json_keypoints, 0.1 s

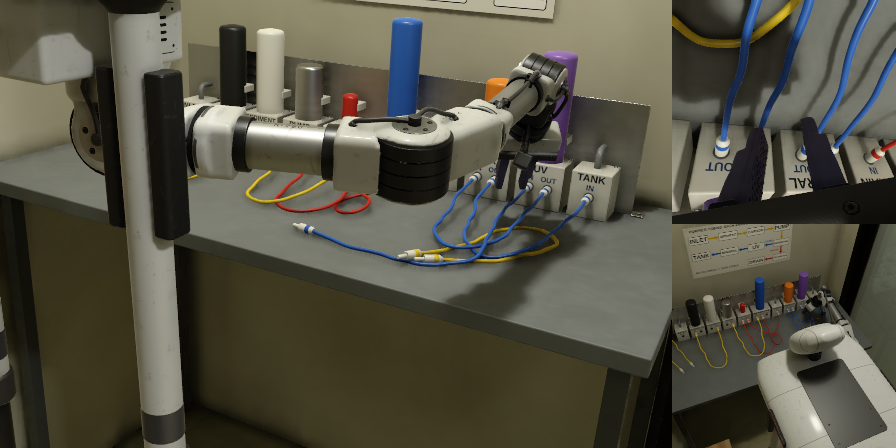R 807 -326 72, 43 25 -87, -51 86 -1, 29. Base. Camera -470 -717 479, 81 46 -36, 51 -86 4
{"arm": {"points": [755.8, -355.2, 175.8, 820.0, -347.1, 71.8, 794.9, -304.5, 71.3]}, "base": [0.0, 0.0, 0.000]}

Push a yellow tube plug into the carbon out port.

{"arm": {"points": [734.5, -366.3, 174.8, 792.6, -338.3, 70.3, 753.4, -304.3, 70.5]}, "base": [-0.1, 0.0, 0.000]}
